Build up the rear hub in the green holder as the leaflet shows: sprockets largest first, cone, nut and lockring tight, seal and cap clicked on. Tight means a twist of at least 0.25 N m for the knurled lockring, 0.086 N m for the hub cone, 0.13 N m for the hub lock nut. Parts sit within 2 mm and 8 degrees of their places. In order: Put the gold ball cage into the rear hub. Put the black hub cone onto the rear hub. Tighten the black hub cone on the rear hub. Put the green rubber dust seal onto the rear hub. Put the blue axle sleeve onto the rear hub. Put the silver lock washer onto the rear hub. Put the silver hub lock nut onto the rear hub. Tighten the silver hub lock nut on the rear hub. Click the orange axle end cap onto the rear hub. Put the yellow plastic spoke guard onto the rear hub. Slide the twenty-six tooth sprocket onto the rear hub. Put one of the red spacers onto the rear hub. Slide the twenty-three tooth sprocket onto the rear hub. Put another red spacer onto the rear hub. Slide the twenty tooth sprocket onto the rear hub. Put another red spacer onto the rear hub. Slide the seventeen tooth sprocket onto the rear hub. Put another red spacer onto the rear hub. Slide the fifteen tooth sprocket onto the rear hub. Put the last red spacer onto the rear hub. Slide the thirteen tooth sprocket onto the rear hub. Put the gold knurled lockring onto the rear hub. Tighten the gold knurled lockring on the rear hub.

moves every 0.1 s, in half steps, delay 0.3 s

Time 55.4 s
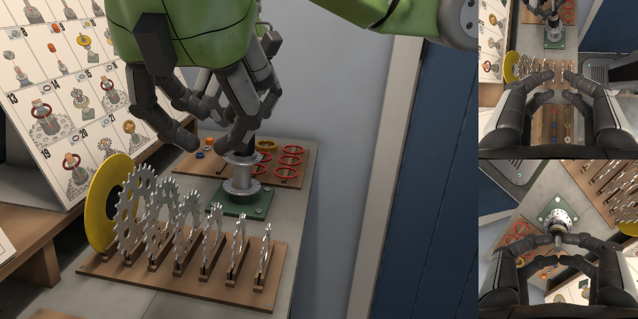C524 R502547384500600500406500466011t518486630i518513631m482508629r482493629e575508384 L495529330513585552597500476012t518514647i518486646m482486646r482514646e564486291

R519500494500612500500t500502499i500495497
R513498495500578500500t500501500i500498499
R507498496500538500500t500499500i500501500r500499500
Rt500498500i500501500m500502500r500498500
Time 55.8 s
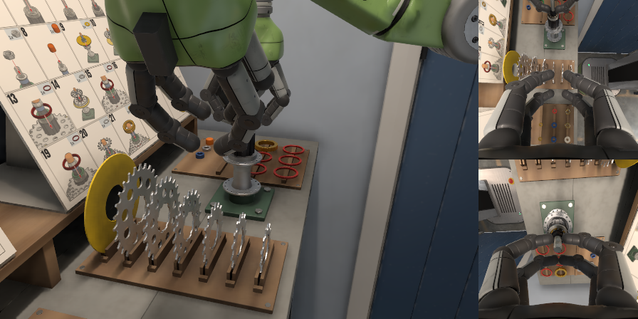C524 R506547384500600500415500553011t518486630i518513631m482508629r482493629e578512384 L495529330513585552597500476012t518514647i518486646m482486646r482514646e564486291

R502500500500502500500t500498500i500502500m500503500r500497500
Rt500497500i500502500m500504500r500497500
Rt500495500i500505500m500508501r500492501
Rt500497500m500508501r500492501
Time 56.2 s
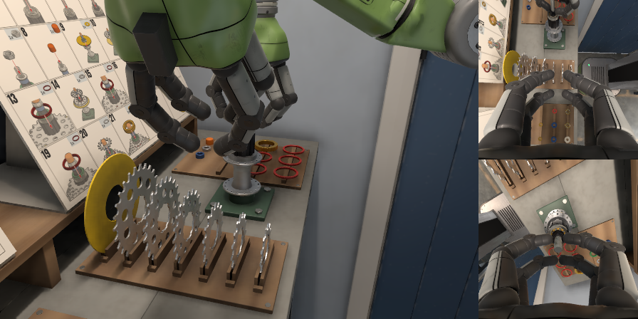C524 R506547383500600500420500560014t518485630i518515631m482509629r482491629e578512384 L495529330513585552597500476012t518514647i518486646m482486646r482514646e564486291

Ri500503499m500506501r500493501
Rm500504501r500496501
R502498502500490500500
R497498505500450500500
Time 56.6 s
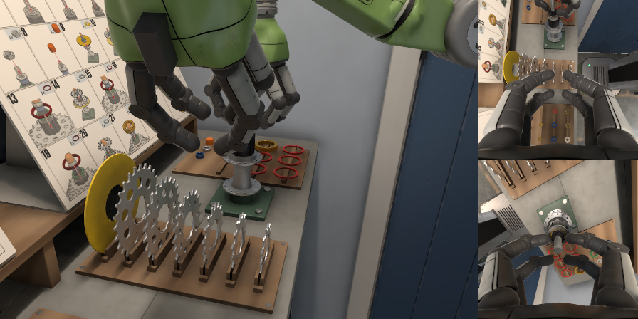C524 R506547383500600500420500560023t518481630i518519631m482517630r482483630e578512384 L495529330513585552597500476012t518514647i518486646m482486646r482514646e564486291

R489498506500408500500
R485498505500386500500
R484498501500384500500i500499500
R485498497500384500500
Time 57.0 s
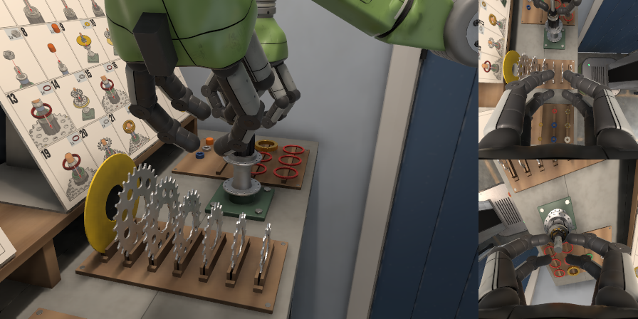C524 R505547384500600500405500532023t518481630i518520630m482519630r482482630e577511384 L495529330513585552597500476012t518514647i518486646m482486646r482514646e564486291

R487496495500382500500
R488498490500382500500
R491498488500382500500
R493498485500384502500
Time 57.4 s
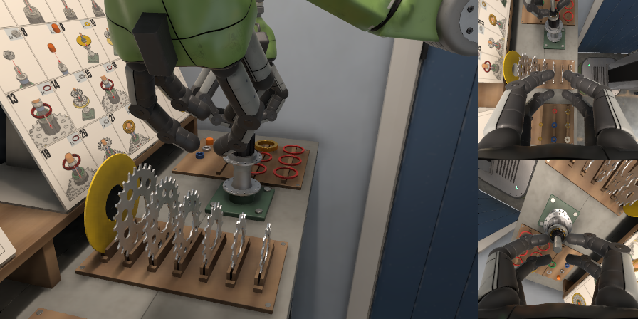C524 R501547384501600500413501451022t518481630i518519630m482519630r482482630e575507384 L495529330513585552597500476012t518514647i518486646m482486646r482514646e564486291

R497498484498384502500
R501498484500382500500
R503498483500382500500
R507498482500382500500
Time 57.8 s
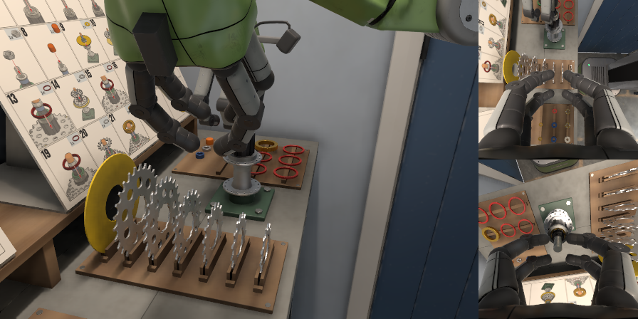C524 R499547381500600500477500403022t518481630i518519630m482519630r482482630e574505383 L495529330513585552597500476012t518514647i518486646m482486646r482514646e564486291

R509500484500382500500
R514498487500384500500
R516500488500384500500
R519498492500384500500
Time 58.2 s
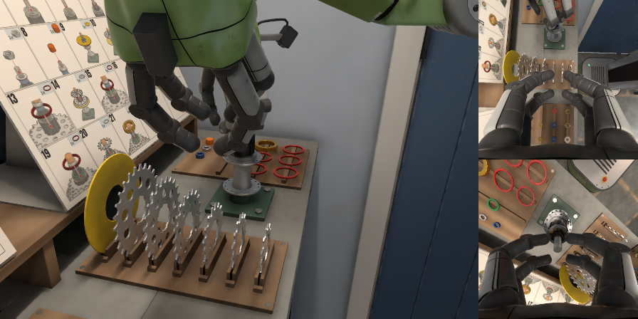C524 R500547378500600500557500417022t518481630i518519630m482519630r482482630e575502382 L495529330513585552597500476012t518514647i518486646m482486646r482514646e564486291

R520498496500382500500
R520498498498382500500
R519500502498384500500
R518500507500382500500
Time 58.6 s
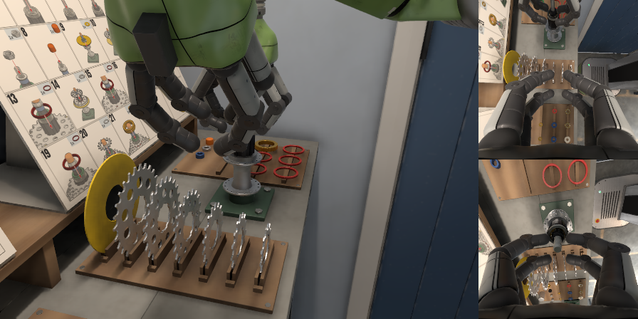C524 R503547376500600500599500486022t518481630i518519630m482519630r482482630e578500381 L495529330513585552597500476012t518514647i518486646m482486646r482514646e564486291

R519498510500382500500
R515498513500382500500
R513498516500384500500t500503500i500497500m500497500r500503500
R510500516500384500500t500505500i500495500m500496500r500505500
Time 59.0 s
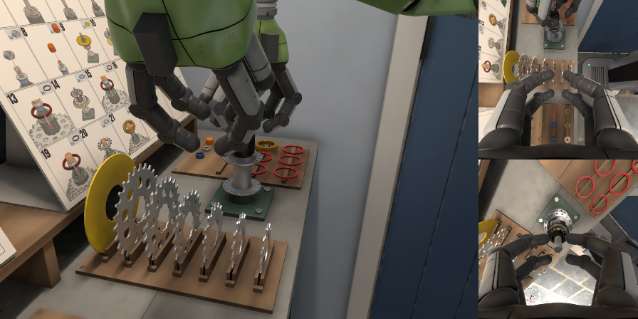C524 R507547377500600500570500571022t518481630i518519630m482519630r482482630e582497382 L495529330513585552597500476012t518514647i518486646m482486646r482514646e564486291

R506498517500394500500m500495500
R504500509500432500500t500504500i500495500m500495500r500505500
R503498504t500501500i500495500m500495500r500505500
Rt500498500i500500501m500495500r500505500
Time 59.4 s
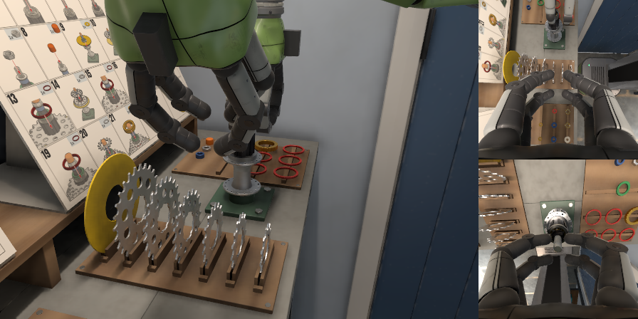C524 R508547380500600500508500600014t518485631i518515630m482516630r482485630e584494383 L495529330513585552597500476012t518514647i518486646m482486646r482514646e564486291

Rm500495500r500505500
R502500500500500500500i500501499m500495500r500505500
Rm500495500r500505500
Rm500495500r500504500
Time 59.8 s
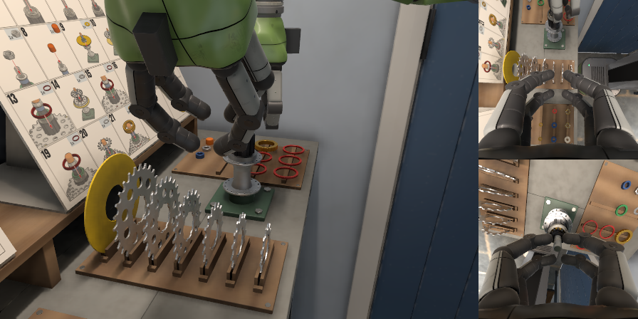C524 R508547380500600500497500600014t518484631i518514631m482510630r482491630e584494383 L495529330513585552597500476012t518514647i518486646m482486646r482514646e564486291

Rt500505498i500493497m500495497r500505497
R502498498500514500500t500511495i500485492m500489491r500512491
R502498491500556500500t500514492i500479487m500483486r500518485
R499498486500594500500r500517487
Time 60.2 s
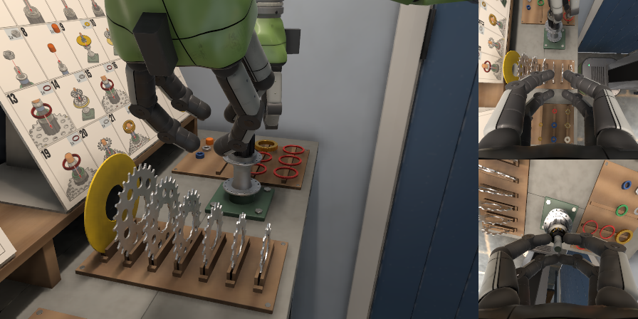C524 R508547380500600500497500600012t518486630i518514630m482506630r482494631e584494383 L495529330513585552597500476012t518514647i518486646m482486646r482514646e564486291

R496500482500614502500t500513493i500479488m500483489r500518488
R493500485500616502500
R489500488500618500500
R488500490500618500500t500513492
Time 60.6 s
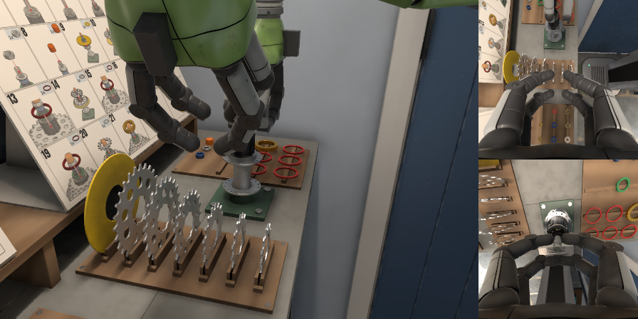C524 R507547378500600500558500581009t518487630i518513630m482506629r482495629e583496382 L495529330513585552597500476012t518514647i518486646m482486646r482514646e564486291

R484500493500618500500
R483500497500618500500
R484500501498618500500
R485500505500616500500
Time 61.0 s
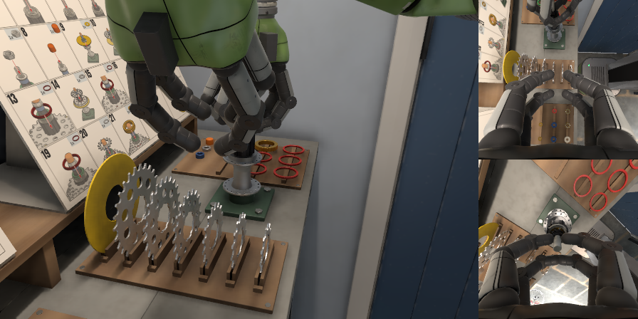C524 R504547376500600500599500512009t518487630i518512631m482506629r482495629e580499381 L495529330513585552597500476012t518514647i518486646m482486646r482514646e564486291

R486502509500616500500
R488502511500618502500
R491500514500618502500
R493500518500618500500
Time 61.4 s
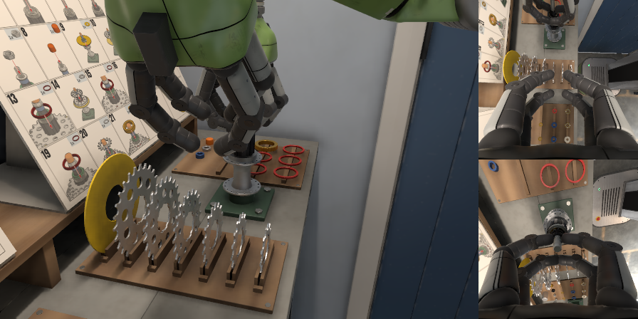C524 R501547376501600500582499443009t518487630i518512631m482506629r482495629e576502381 L495529330513585552597500476012t518514647i518486646m482486646r482514646e564486291

R498502519500616500500
R502502518500618502500
R506502519500618502500
R508502519500618500500
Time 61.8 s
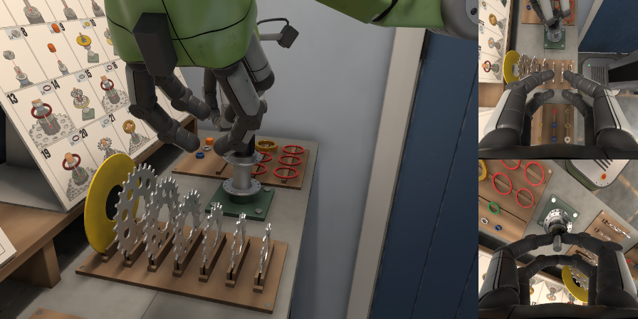C524 R499547380500600500503500400009t518487630i518512631m482506629r482495629e573504382 L495529330513585552597500476012t518514647i518486646m482486646r482514646e564486291

R512502516500618500500
R515502515500618500500
R519502510500616500500
R520502508500618500500
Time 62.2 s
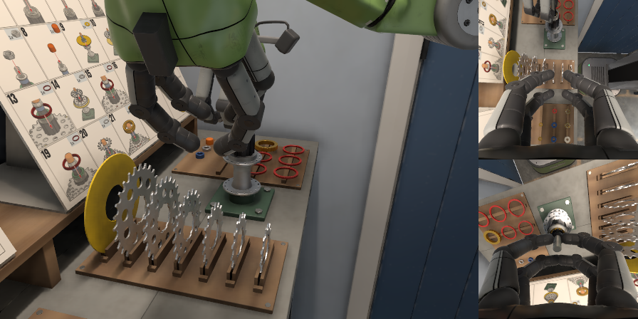C524 R500547383500600500428500430009t518487630i518512631m482506629r482495629e573507384 L495529330513585552597500476012t518514647i518486646m482486646r482514646e564486291

R521502504500618500500
R522502499500618500500
R522502496500618500500
R519502494500604498500
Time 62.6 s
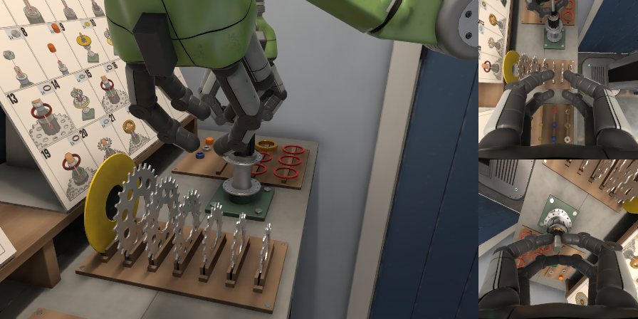C524 R503547385500600500400500506009t518487630i518512631m482506629r482495629e576511384 L495529330513585552597500476012t518514647i518486646m482486646r482514646e564486291

R513502495500562498500
R506502499502522498500
R504502499i500478485m500482488
hold
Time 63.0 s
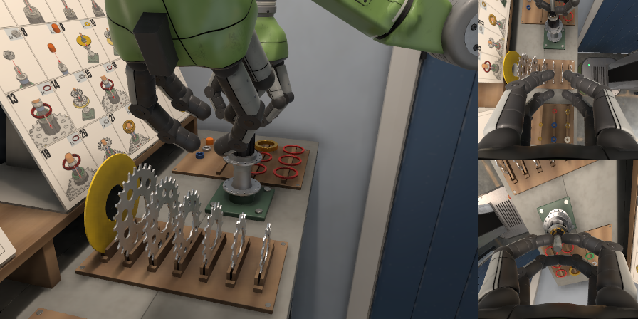C524 R506547384500600500420500560010t518487631i518513631m482506629r482495629e578513384 L495529330513585552597500476012t518514647i518486646m482486646r482514646e564486291

R504502499500500500500
hold
hold
R502498500500500500500
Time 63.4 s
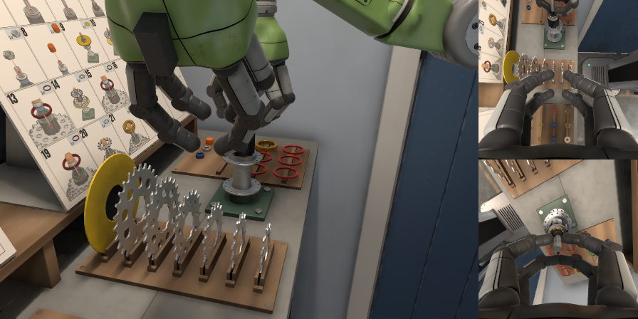C524 R506547384500600500420500560010t518487631i518513631m482505629r482495629e578513384 L495529330513585552597500476012t518514647i518486646m482486646r482514646e564486291

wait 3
Rt500511494i500483489m500486492r500514491
R504500499t500504498i500494497m500495497r500505497
Rt500499500i500501500m500501500r500499500
R504502499t500498500m500502500r500498500
Rt500497500i500502500m500503500r500497500
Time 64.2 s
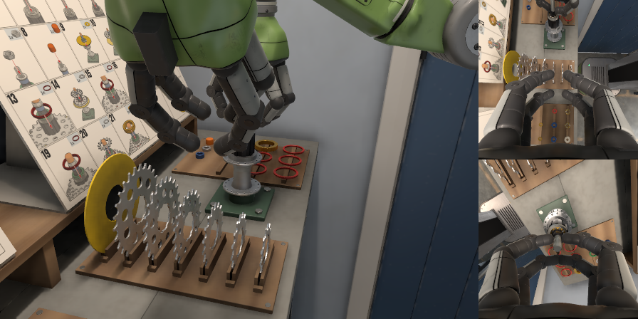C524 R506547384500600500420500560010t518487631i518513632m482506629r482495630e578513384 L495529330513585552597500476012t518514647i518486646m482486646r482514646e564486291

Rt500497500i500502500m500503500
Rt500495500i500505500m500507500r500493500
Ri500507499m500510500r500489500
Rt501498500i500504499m500509501
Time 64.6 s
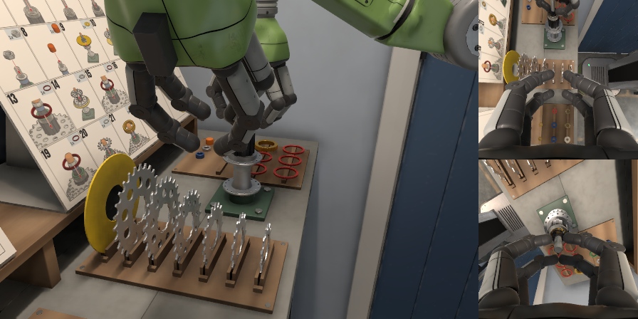C524 R506548384500600500420500560016t518484631i518516632m482509630r482492630e578513384 L495529330513585552597500476012t518514647i518486646m482486646r482514646e564486291

Ri500501499
Ri500499500
Rt500501500i500498500
hold
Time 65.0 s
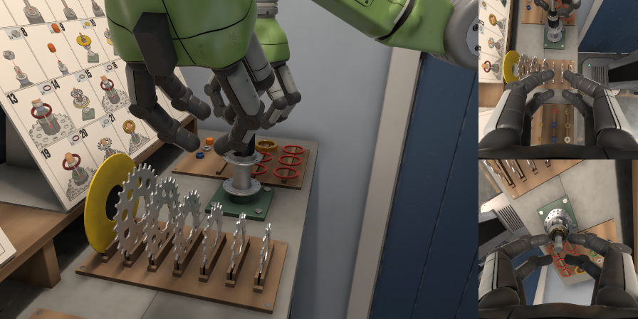C524 R506548384500600500420500560024t519480631i518521631m482518630r482482630e578513384 L495529330513585552597500476012t518514647i518486646m482486646r482514646e564486291

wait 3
R495498503500452500500
R487498507500404500500
R483498506500380500500
R484498501500378500500t500503500i500497500m500497500r500502501
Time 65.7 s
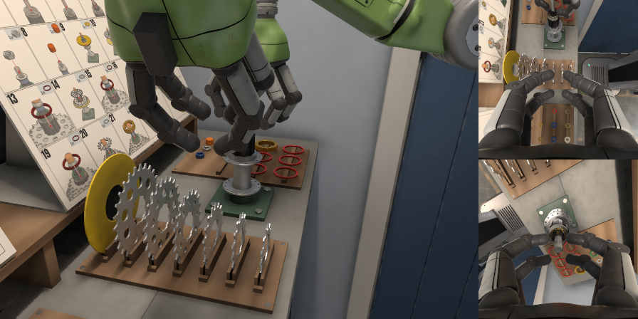C524 R506548384500600500414500551022t519481631i518519631m482519631r482481630e578512384 L495529330513585552597500476012t518514647i518486646m482486646r482514646e564486291

R485498497500378500500t500505500i500495500m500495500r500504501
R487498495500386500500i500495500r500505500
R493498495500426500500t500504500i500495500m500495500r500505500
R499498496500470502500t500498500i500495500m500495500r500505500
